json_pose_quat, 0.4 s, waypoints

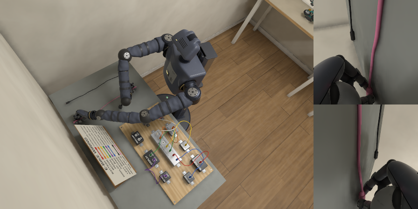R 354 -94 12, -78 -27 -56, 31 -95 4, 0, tips 14 37 124, 16 58 125, 7 44 66, -9 40 59, -20 38 54. L 831 50 11, 80 23 -56, -29 96 -2, 0, tips 14 -36 124, 16 -57 125, 7 -45 63, -10 -43 56, -20 -38 54. Base. Camera 643 693 1448, -26 -37 -89, -93 35 12
{"right": {"position": [0.354, -0.094, 0.012], "rotation": [0.089, 0.873, 0.129, -0.462], "gripper": 0.000, "thumb": [0.014, 0.037, 0.124], "index": [0.016, 0.058, 0.125], "middle": [0.007, 0.044, 0.066], "ring": [-0.009, 0.040, 0.059], "little": [-0.020, 0.038, 0.054]}, "left": {"position": [0.831, 0.050, 0.011], "rotation": [0.467, -0.135, 0.872, 0.059], "gripper": 0.000, "thumb": [0.014, -0.036, 0.124], "index": [0.016, -0.057, 0.125], "middle": [0.007, -0.045, 0.063], "ring": [-0.010, -0.043, 0.056], "little": [-0.020, -0.038, 0.054]}, "base": [0.000, 0.000, 0.000]}

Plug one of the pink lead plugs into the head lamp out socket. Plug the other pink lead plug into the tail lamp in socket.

{"right": {"position": [0.365, -0.073, 0.114], "rotation": [0.009, 0.863, 0.328, -0.383], "thumb": [0.018, 0.063, 0.112], "index": [0.021, 0.032, 0.112], "middle": [0.006, 0.044, 0.067], "ring": [-0.010, 0.040, 0.059], "little": [-0.020, 0.039, 0.054]}, "left": {"position": [0.779, 0.060, 0.125], "rotation": [0.341, -0.244, 0.908, 0.014], "thumb": [0.019, -0.062, 0.112], "index": [0.021, -0.029, 0.112], "middle": [0.007, -0.044, 0.063], "little": [-0.019, -0.038, 0.054]}}
